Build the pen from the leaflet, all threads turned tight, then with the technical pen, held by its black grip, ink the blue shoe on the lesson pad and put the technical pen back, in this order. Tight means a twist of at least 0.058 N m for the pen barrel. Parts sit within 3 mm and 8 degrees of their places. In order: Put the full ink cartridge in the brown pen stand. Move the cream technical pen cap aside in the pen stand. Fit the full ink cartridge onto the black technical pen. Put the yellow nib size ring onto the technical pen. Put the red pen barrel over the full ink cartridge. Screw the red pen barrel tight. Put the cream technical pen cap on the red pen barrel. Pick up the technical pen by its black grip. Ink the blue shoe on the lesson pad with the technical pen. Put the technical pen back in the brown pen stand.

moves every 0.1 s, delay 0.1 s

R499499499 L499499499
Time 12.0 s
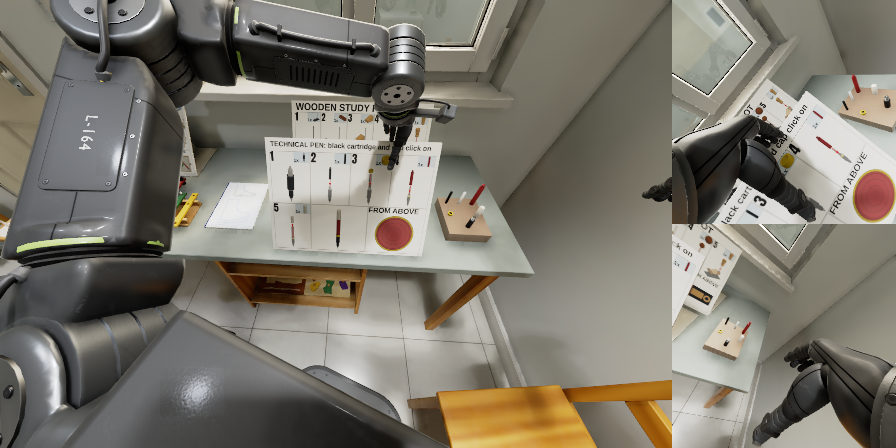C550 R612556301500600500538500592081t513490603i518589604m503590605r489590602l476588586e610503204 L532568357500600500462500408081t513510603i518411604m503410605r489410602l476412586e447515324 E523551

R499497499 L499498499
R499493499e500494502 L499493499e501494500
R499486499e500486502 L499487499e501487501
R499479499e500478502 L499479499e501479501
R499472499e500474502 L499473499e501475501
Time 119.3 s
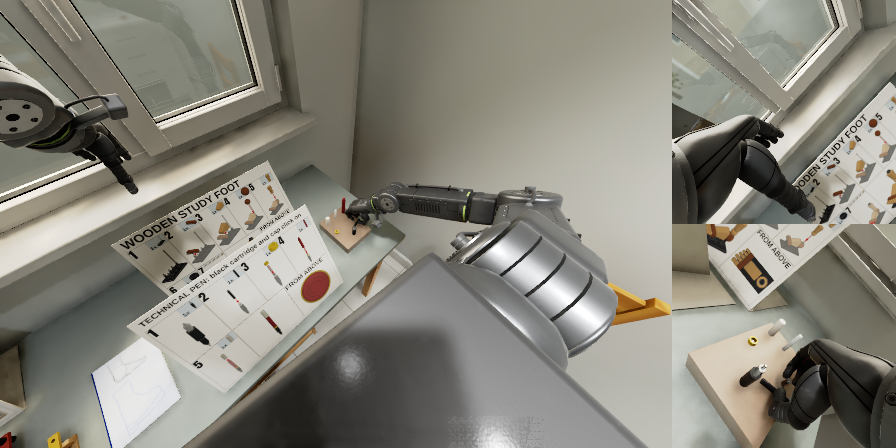C555 R518663367500600501414500551007t514525590i515554591m505536562r492534556l482533550e589585315 L409566324500600500560500420081t513510603i518411604m503410605r489410602l476412586e394514235 E464555

R500512498499500499500
R501512499
R501510499
R500507500
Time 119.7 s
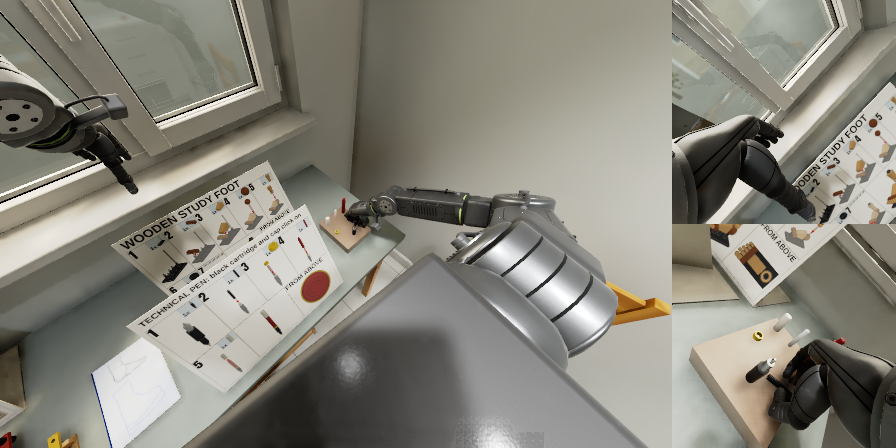C555 R518668367501600499414501551007t514525590i515554591m505536562r492534556l482533550e588587315 L409566324500600500560500420081t513510603i518411604m503410605r489410602l476412586e394514235 E464555

R499504499
hold
hold
hold
Rt500504500i500495500
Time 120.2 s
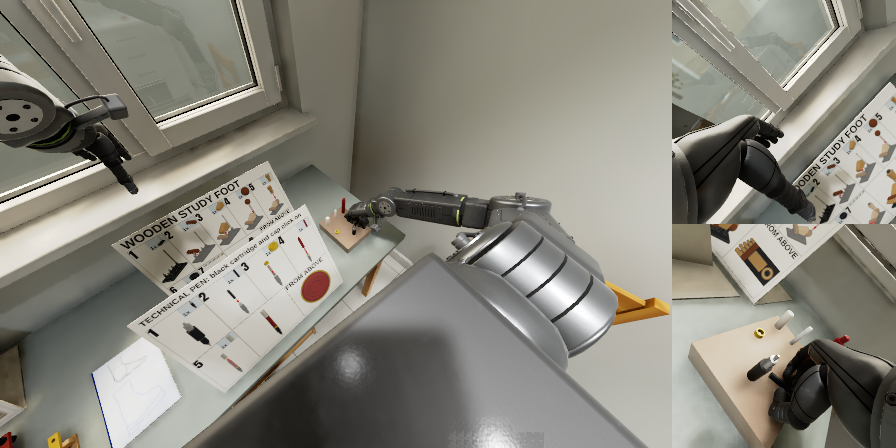C555 R518669367500600500414500551007t514525590i515554591m505536562r492534556l482533550e587588315 L409566324500600500560500420081t513510603i518411604m503410605r489410602l476412586e394514235 E464555

hold
R501501498i500495500
Rt500502500i500495500
Rt500502500i501495500
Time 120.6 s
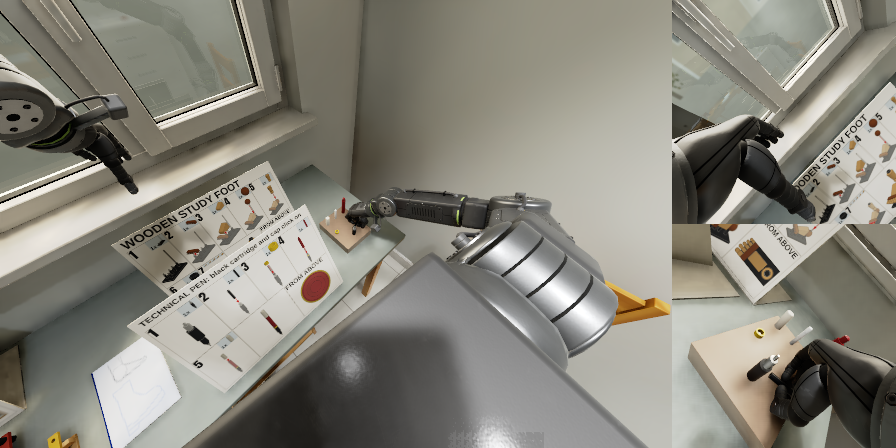C555 R518669367500600500414500551000t514529590i515548592m505536562r492534556l482533550e587588315 L409566324500600500560500420081t513510603i518411604m503410605r489410602l476412586e394514235 E464555

Rt500502500i501495500
Rt500501500i500500499
Rt500501499i500498498r500500499
Rt501503498i501496497m500500498r500500497l500500498
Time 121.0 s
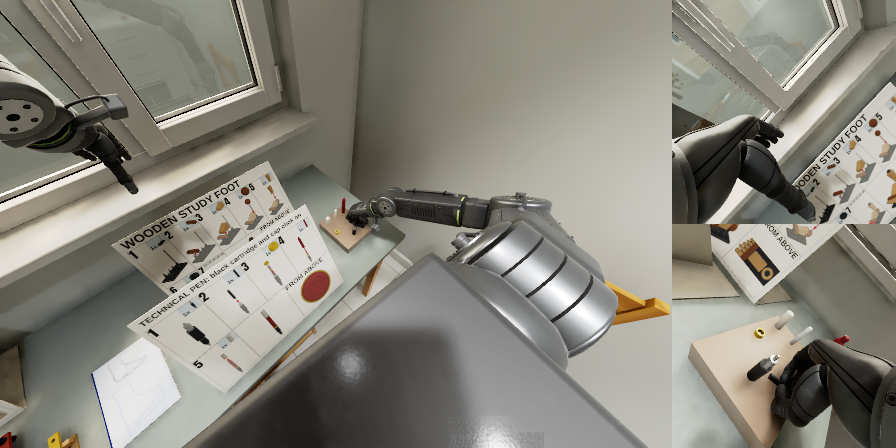C555 R518669367500600500414500551000t514530590i516546592m505536562r492534556l482533550e587588315 L409566324500600500560500420081t513510603i518411604m503410605r489410602l476412586e394514235 E464555

Rm500500497
Rt501504498l500500498
Rm500500497r500500498l500500498
Rr500500498
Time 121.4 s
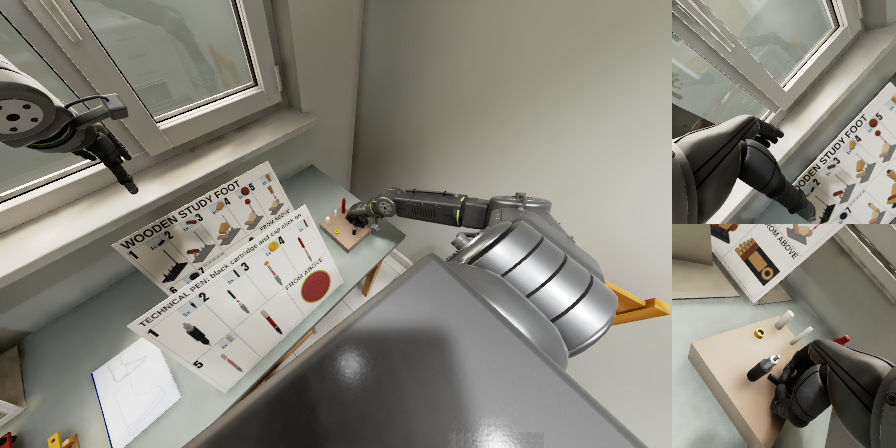C555 R518669367500600500414500551000t515530590i516546591m505537559r492534553l482533547e587588315 L409566324500600500560500420081t513510603i518411604m503410605r489410602l476412586e394514235 E464555

Rm500500497r500500498l500500498
hold
Rm500500497r500500498l500501498
hold
R503499498
R505498496m500500498r500501499l500501499
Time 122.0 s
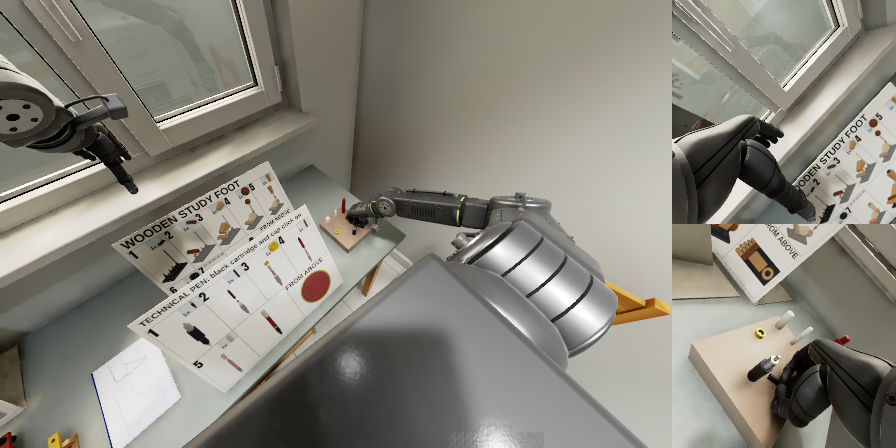C555 R518669367500600500414500551000t515530590i516546591m505538556r492534550l482534544e587588315 L409566324500600500560500420081t513510603i518411604m503410605r489410602l476412586e394514235 E464555

R508498495
R509499494
R509499493
R508500493t500503499i500497499r499501499
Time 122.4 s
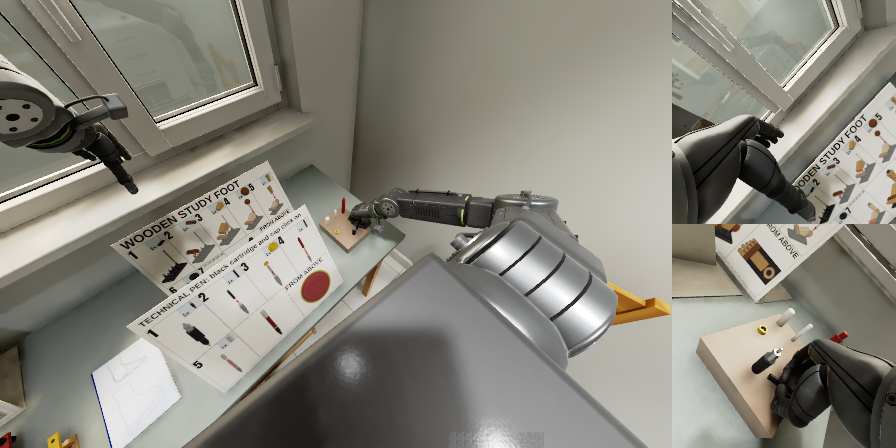C555 R521669366501600500414501551000t515530590i516546591m505538554r492535549l482535544e589586314 L409566324500600500560500420081t513510603i518411604m503410605r489410602l476412586e394514235 E464555

R505500495t500502499m500500501r499501500l500499501
R503501497i500498499m500499502r500500501
Rl501499502
Rm500500502r500500501
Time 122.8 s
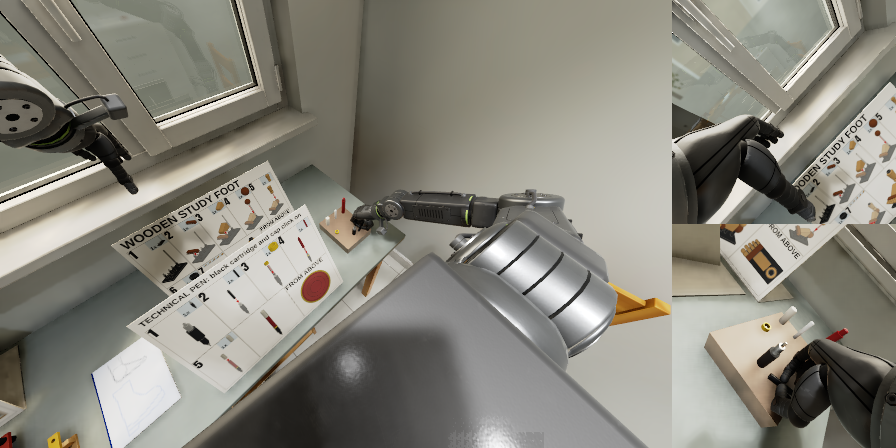C555 R522669365501600500414501551000t515530590i516546591m505537556r492535550l482534545e590585314 L409566324500600500560500420081t513510603i518411604m503410605r489410602l476412586e394514235 E464555

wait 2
Rt500501500i500499500
Rt500499500i500499500m500500499
Ri500501500
Rt500498500i500502500
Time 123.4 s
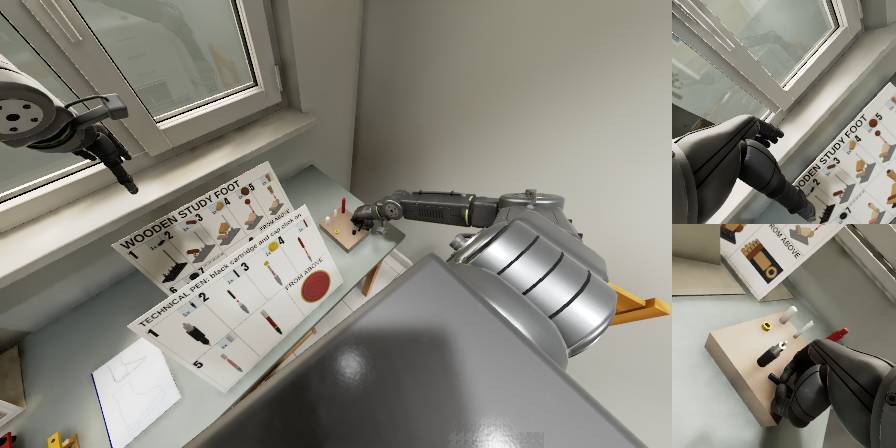C555 R522669365501600500414501551000t515529590i516546592m505537556r492535550l482534546e590585314 L409566324500600500560500420081t513510603i518411604m503410605r489410602l476412586e394514235 E464555

Rt500498500i500503500
Rt500497500i500503500
Rt500496500i499507500m500499503r500500501l500500501
Rt500498500i498508500m500499504r500500502l500499502
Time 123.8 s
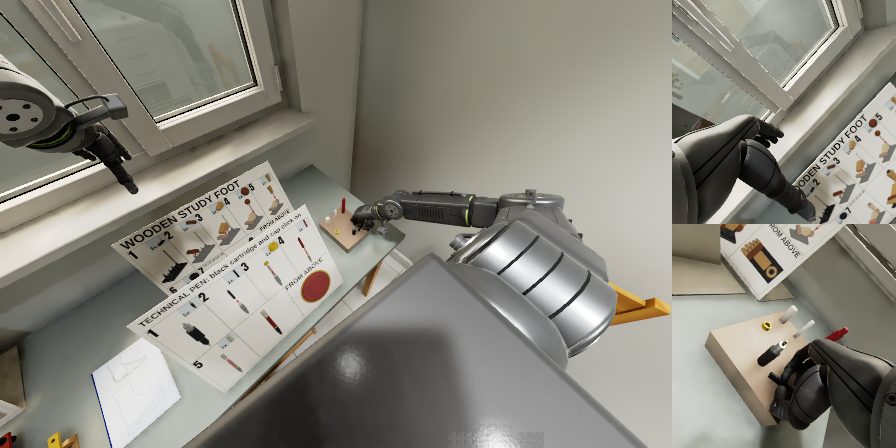C555 R522669365501600500414501551005t515526590i516550591m505537556r492535550l482534546e590585314 L409566324500600500560500420081t513510603i518411604m503410605r489410602l476412586e394514235 E464555

Ri498507500m500500505l500499502
Rr500500502l500499502
Rt500499501m500500502
Ri499501501r500500502l500500502
Ri499500501m500500501
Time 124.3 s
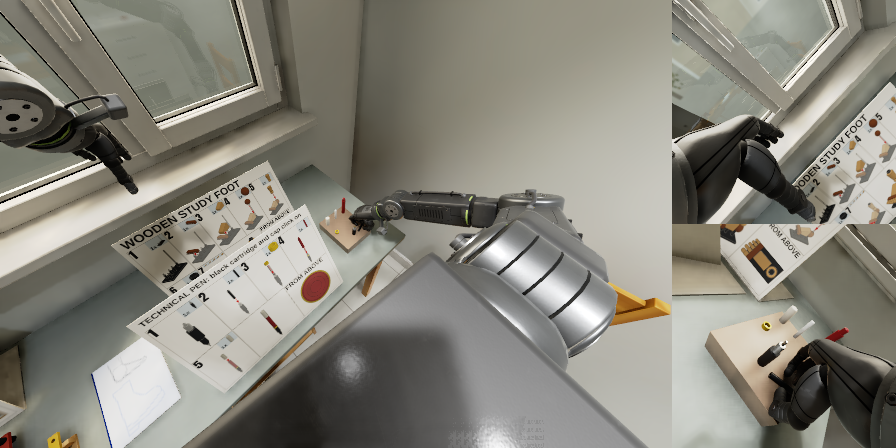C555 R522669365501600500414501551009t514525591i514556591m505536562r492535554l482532550e590585314 L409566324500600500560500420081t513510603i518411604m503410605r489410602l476412586e394514235 E464555

hold
Ri500499501r500499501
hold
Ri500499501
R501499500i500498500
R502499501
R503499503
R504499505i500499500
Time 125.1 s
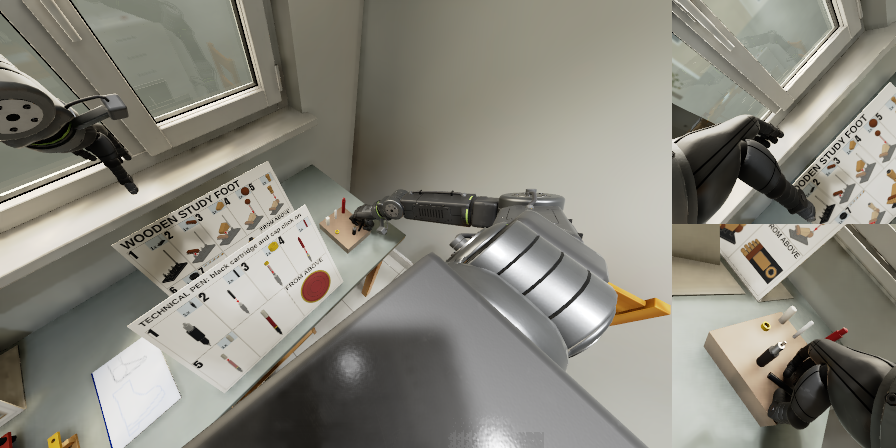C555 R522669365501600500414501551008t514525591i515554592m505536562r492534555l482533550e590585314 L409566324500600500560500420081t513510603i518411604m503410605r489410602l476412586e394514235 E464555

R504498506
R503498504
R502499502
hold
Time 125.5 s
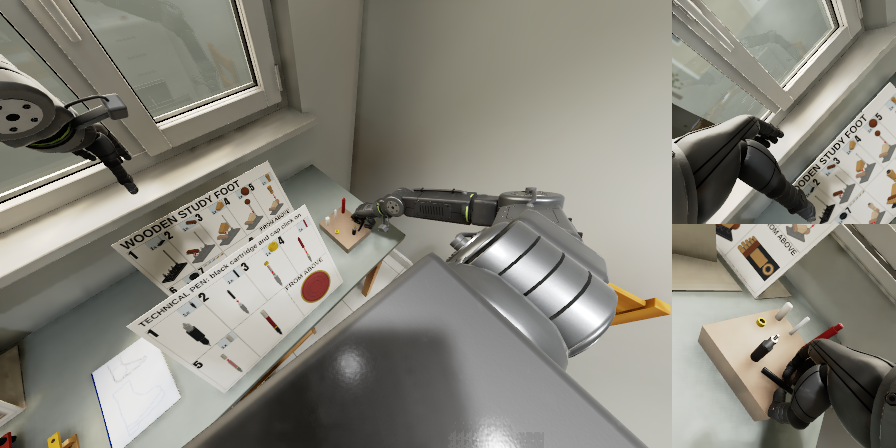C555 R524668367501600500414501551008t514525591i515553592m505536562r492534555l482533550e590584315 L409566324500600500560500420081t513510603i518411604m503410605r489410602l476412586e394514235 E464555

hold
Ri500501500
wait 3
R499499499500498500500
R498499499500497500500
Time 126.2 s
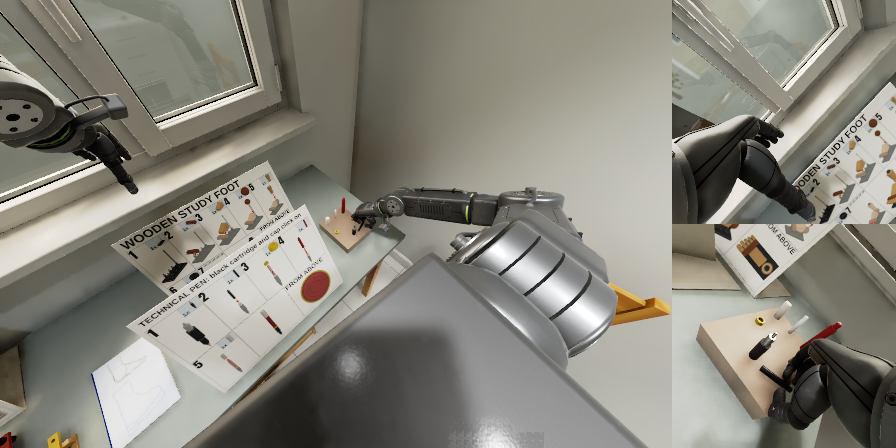C555 R524669367500600500414501551008t514525591i515553592m505536562r492534555l482533550e590584315 L409566324500600500560500420081t513510603i518411604m503410605r489410602l476412586e394514235 E464555

R498500499i500502500
hold
hold
Ri499503501
hold
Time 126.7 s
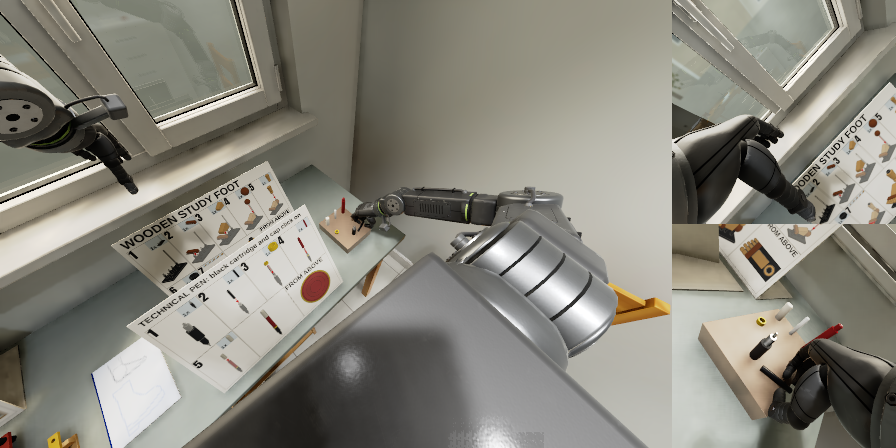C555 R523669368500600500413500549007t514525591i515553591m505536562r492534555l482533550e590584315 L409566324500600500560500420081t513510603i518411604m503410605r489410602l476412586e394514235 E464555

hold
Rt500505500i500497501
Ri500496501
Ri500495500
R500500499t500503500i501495500
Ri501495500
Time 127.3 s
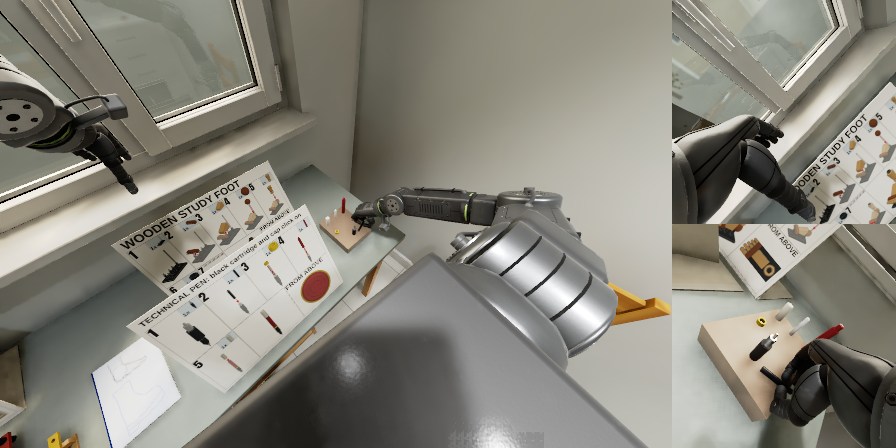C555 R523669367500600500413500549001t515529591i515549592m505536562r492534555l482533550e590585315 L409566324500600500560500420081t513510603i518411604m503410605r489410602l476412586e394514235 E464555

Rt500503500i501495500
Rt500500499i500499499
Rt500503497i500497497m500500498r500500498l501501498
Rt501503497m500500497
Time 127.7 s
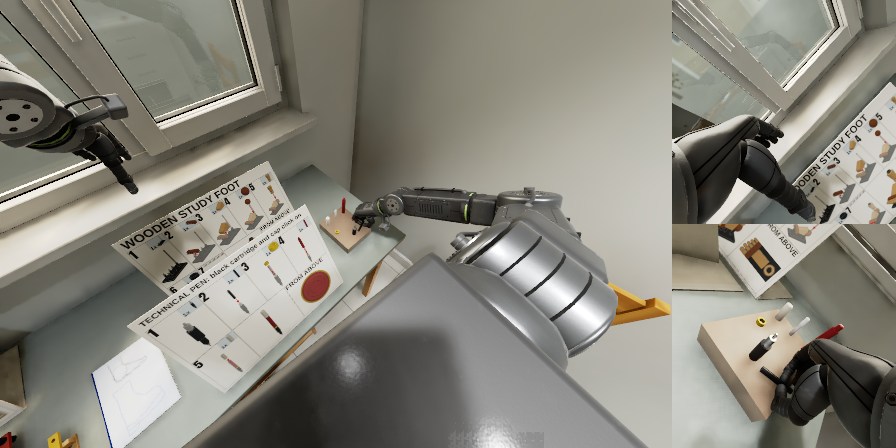C555 R524669367500600500413501549000t514530591i516547592m505537562r492534555l482533550e590585315 L409566324500600500560500420081t513510603i518411604m503410605r489410602l476412586e394514235 E464555

Rt501504498i501496498r500500498l501500498
Rm500500497r500500498l500500498
Rr500500498l500500498
Rm500500497r500500498l500500498
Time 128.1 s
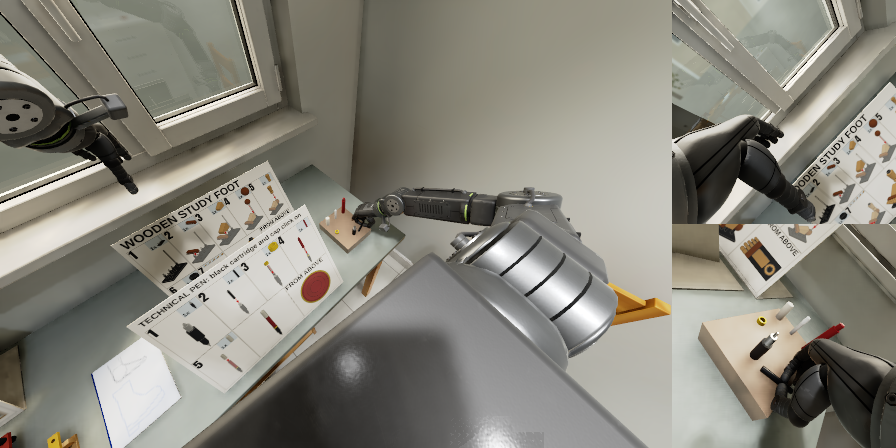C555 R524669367500600499413501549000t515531590i516546591m505537558r492534552l482533547e590585315 L409566324500600500560500420081t513510603i518411604m503410605r489410602l476412586e394514235 E464555

hold
R500498499m500500497r500500498l500501498
R500496499
R500494499
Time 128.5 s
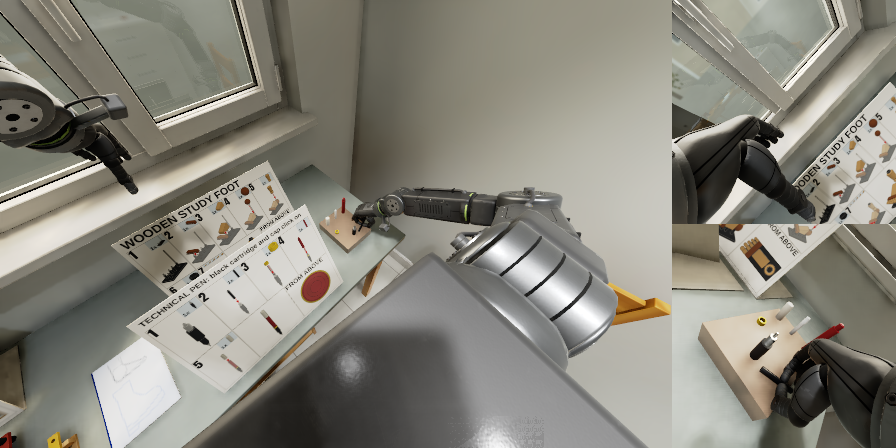C555 R524669367500600500413501549000t515531590i516546591m505537555r492534550l482534545e590584315 L409566324500600500560500420081t513510603i518411604m503410605r489410602l476412586e394514235 E464555

R499493499m500501499r500501499
R499494499
hold
R500498498
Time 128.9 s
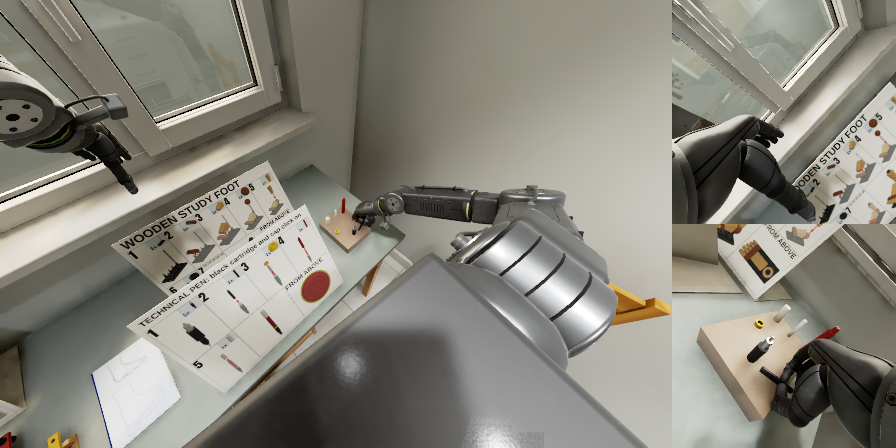C555 R523667368500600500413501549000t515531590i516546591m505538554r492535549l482534544e590583315 L409566324500600500560500420081t513510603i518411604m503410605r489410602l476412586e394514235 E464555

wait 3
Rr499500502
hold
hold
Rr500500502
hold
Rr500500502
Rr500500502
hold
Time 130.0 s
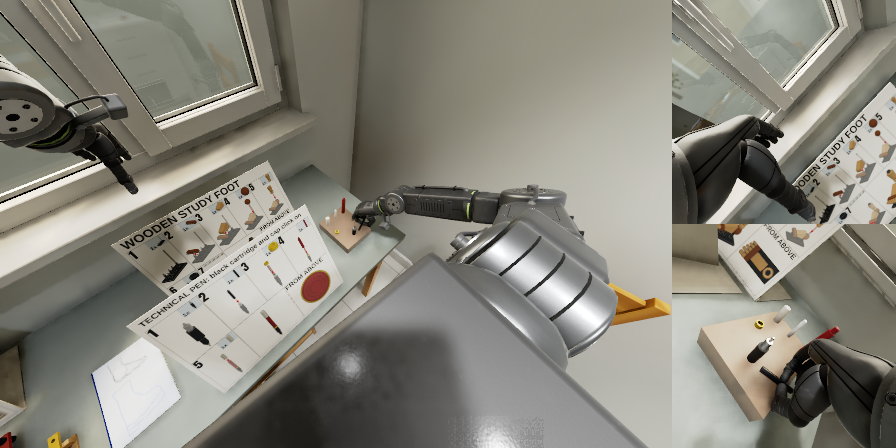C555 R523667367500600500413501549000t515531590i516546591m505538554r491535553l482534544e590583315 L409566324500600500560500420081t513510603i518411604m503410605r489410602l476412586e394514235 E464555

hold
Rr500500502
hold
Rr500500502
Rr500500502
hold
Rr500500502
Rr500500502
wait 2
Rr500500502
hold
Rr500499501
Rr500499501
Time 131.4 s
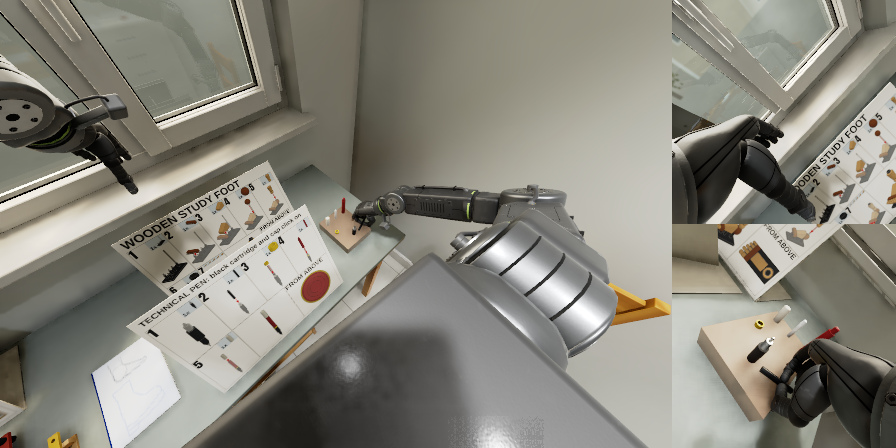C555 R523667367500600500413501549000t515531590i516546591m505538554r491533561l482534544e590583315 L409566324500600500560500420081t513510603i518411604m503410605r489410602l476412586e394514235 E464555

Rr500499501
hold
hold
Rr500499501
hold
Rr500499501
Rr500499501
Rr500499501
Rr500499501
Rr500499502
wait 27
Rr500499501l500499502
hold
Rr500499501
Rr500500502l500500502
Rl500500502
Rr500500502l500500502
Rl500500502
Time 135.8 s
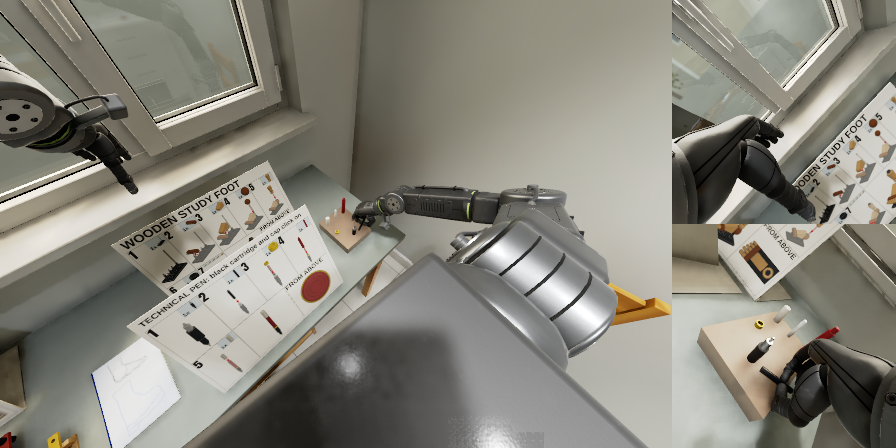C555 R523667367500600500413501549000t515531590i516546591m505538554r492530567l482533548e590583315 L409566324500600500560500420081t513510603i518411604m503410605r489410602l476412586e394514235 E464555

hold
hold
Rr500501503l500500502
hold
Rr500501503
Rr500501502l501499501
Rr500500502
hold
Rr500500502l500499501
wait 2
R500488499
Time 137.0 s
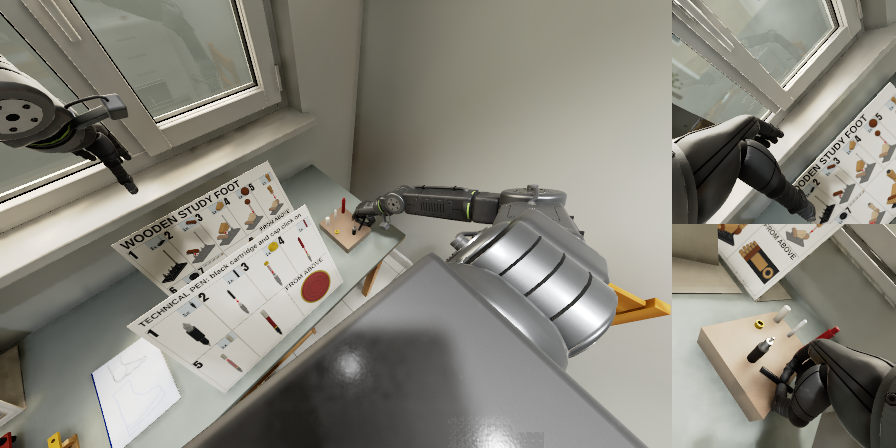C555 R523667367500600500413501549000t515531590i516546591m505538554r492531573l483532552e590583315 L409566324500600500560500420081t513510603i518411604m503410605r489410602l476412586e394514235 E464555

R500476499
R500464499
R500460498
R498461496502500499500
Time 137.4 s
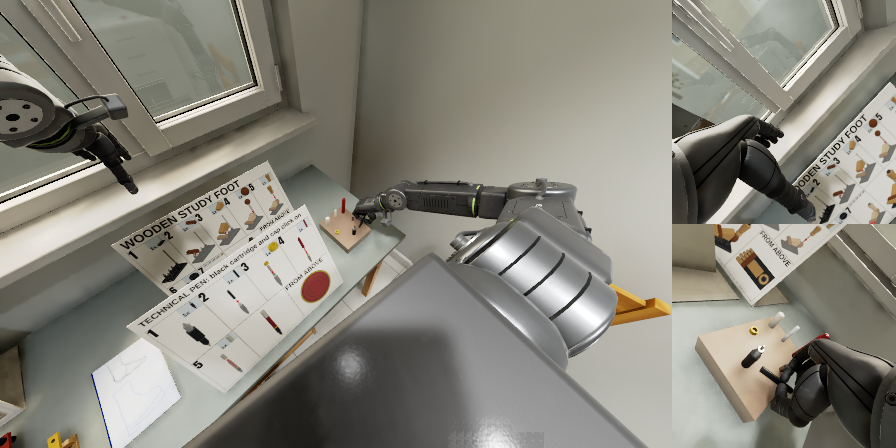C555 R523659367500600500413500549000t515531590i516546591m505538554r492531574l483531552e594576316 L409566324500600500560500420081t513510603i518411604m503410605r489410602l476412586e394514235 E464555

R497466494504500498500
R496476493509499495500
R496485493514499492500
R495491493519499490500
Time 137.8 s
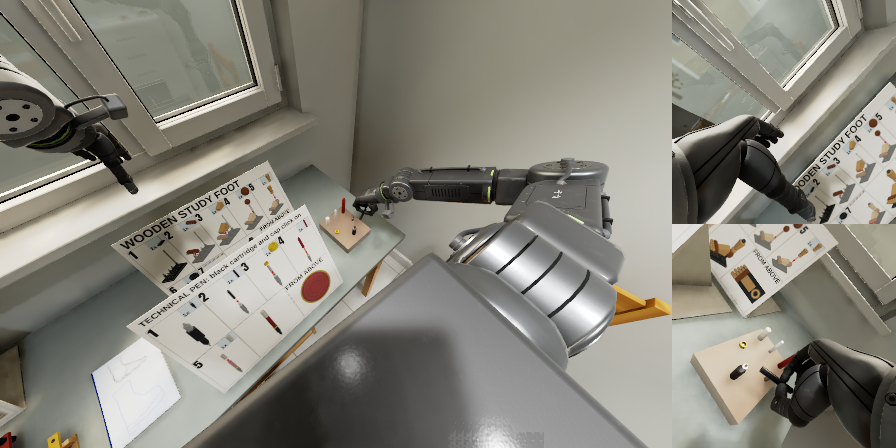C555 R523648366504600506413501549000t515531590i516546591m505538554r492531574l483531552e596568317 L409566324500600500560500420081t513510603i518411604m503410605r489410602l476412586e394514235 E464555

R495493493521500490500
R496493493522500490500
R496493493521500490500
R496494493521500489500
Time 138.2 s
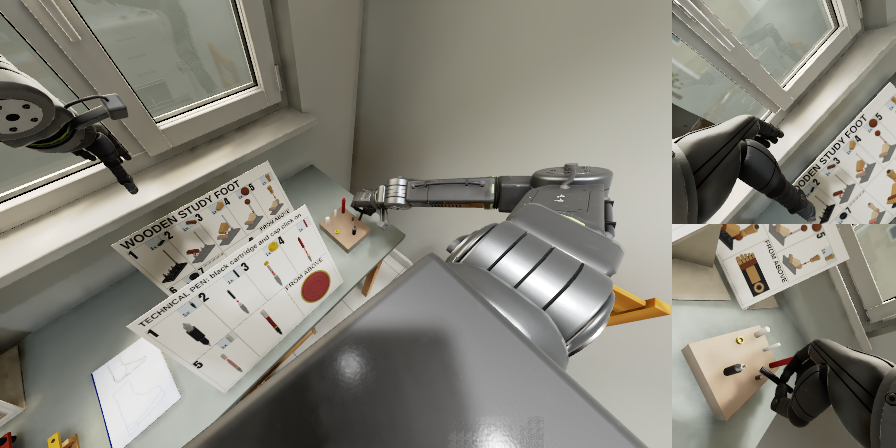C555 R522646365516594530412499548000t515531590i516546591m505538554r492531574l483531552e597573313 L409566324500600500560500420081t513510603i518411604m503410605r489410602l476412586e394514235 E464555

R495495493521500489500
R495495493522500489500
R495495492522500489500
R495495492522500489500
